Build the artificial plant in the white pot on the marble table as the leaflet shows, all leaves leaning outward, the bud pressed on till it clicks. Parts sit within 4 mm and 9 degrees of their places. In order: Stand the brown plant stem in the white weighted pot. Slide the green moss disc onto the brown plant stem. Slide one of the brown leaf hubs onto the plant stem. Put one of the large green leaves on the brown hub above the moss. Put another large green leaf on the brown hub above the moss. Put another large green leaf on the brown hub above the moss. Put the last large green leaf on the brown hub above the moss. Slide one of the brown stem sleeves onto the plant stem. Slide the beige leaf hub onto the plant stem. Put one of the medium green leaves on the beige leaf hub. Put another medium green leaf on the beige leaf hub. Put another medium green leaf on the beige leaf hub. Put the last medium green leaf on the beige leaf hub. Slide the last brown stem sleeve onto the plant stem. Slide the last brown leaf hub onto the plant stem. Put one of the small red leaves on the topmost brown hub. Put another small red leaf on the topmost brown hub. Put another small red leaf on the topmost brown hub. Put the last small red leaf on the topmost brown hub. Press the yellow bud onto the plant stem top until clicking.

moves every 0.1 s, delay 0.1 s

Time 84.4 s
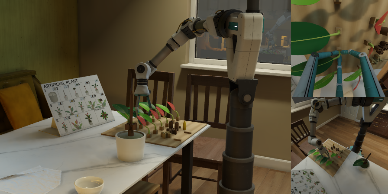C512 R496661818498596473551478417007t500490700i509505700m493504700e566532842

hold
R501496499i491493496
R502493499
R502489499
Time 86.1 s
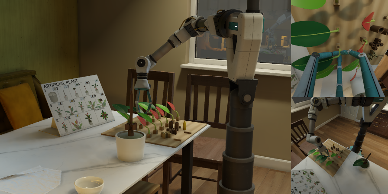C512 R496652818498596473551477417004t500492699i508505700m493504699e570529844

R498471501i490490495
R498463499500499500500
R491455491501496501500t500510497
R482451482501493501500
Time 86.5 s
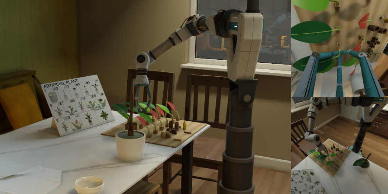C512 R495645818498596473551478417003t500492699i508504699m494504699e573527845

R472450472501489501500e482493497
R465452465501485501500
R461455459501484502500
R460459456501483502500
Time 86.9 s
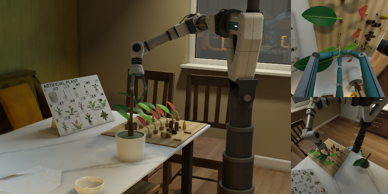C512 R487629811499596473561479423003t500492700i508504699m494504699e569525844

R462463452501483502500
R464465448501483502500
R467467444501484502500
R470468441500484503500e457491477
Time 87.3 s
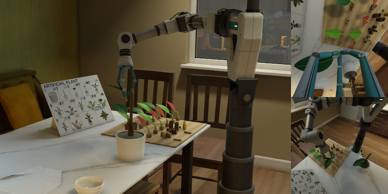C512 R472615793503597475577482438003t500492700i508504699m494504699e551523837

R476471438500484503500e459491476
R481474436500484502500e461491475
R488477433500484502500i489491495m507496497e463493472
R493480431500484502500e466492473
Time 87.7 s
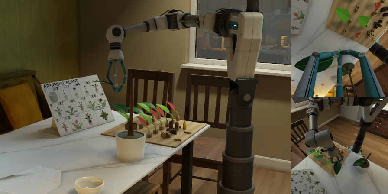C512 R464606775505597476586484452003t500492700i508504699m494504699e540520830

R500484429500483502500e469493473
R506489429499483502500e471495473
R511494429499483502500
R515498430499484502500
